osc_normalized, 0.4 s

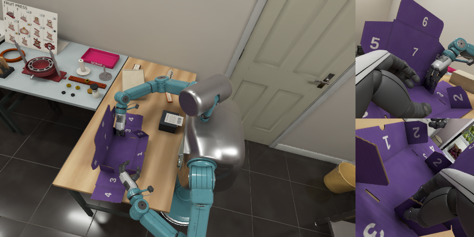R 506 -102 41, 1 1 -100, -1 100 1, 0, tips 15 41 124, 20 53 124, 3 50 125. L 388 126 114, -10 -92 -38, -93 22 -28, 42, tips 15 -18 124, 21 -75 125, 4 -75 125. Base. Camera 283 551 1070, -8 -63 -77, -98 -8 16

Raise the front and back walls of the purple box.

[0.000, 0.000, 0.000, 0.000, 0.000, 0.000, 1.00, 0.000, 0.000, 0.000, 0.000, 0.000, 0.000, 0.000, 0.000, 0.000, -0.094, -0.029, -0.095, -0.206, 0.174, 0.230, 0.12, 0.000, 0.000, 0.000, 0.000, 0.000, 0.000, 0.000, 0.000, 0.000, 0.000, 0.000, 0.000]
